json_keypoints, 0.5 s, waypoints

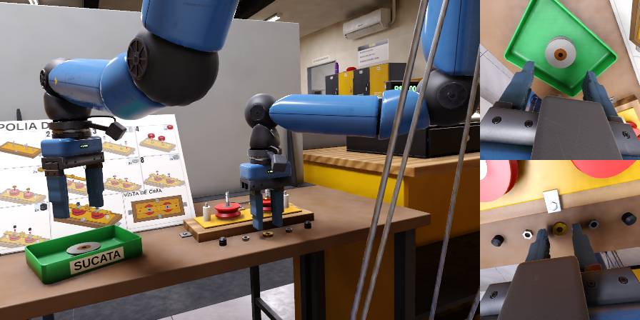R 384 -91 31, 0 0 -100, -40 -92 0, 34. L 579 206 103, 0 0 -100, 37 -93 0, 70. Base. Camera -65 460 245, 68 -72 -12, -73 -68 -5
{"right": {"points": [384.0, -90.5, 151.0, 395.0, -65.7, 31.0, 373.4, -115.5, 31.0]}, "left": {"points": [579.7, 205.4, 223.1, 595.5, 163.8, 103.0, 562.8, 247.2, 103.3]}, "base": [0.0, 0.0, 0.000]}

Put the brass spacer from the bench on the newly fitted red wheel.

{"right": {"points": [383.7, -89.4, 133.3, 388.1, -80.1, 13.4, 380.0, -98.7, 13.3]}, "left": {"points": [579.5, 205.3, 223.2, 595.4, 163.7, 103.1, 562.7, 247.1, 103.4]}, "base": [0.1, -0.1, 0.000]}
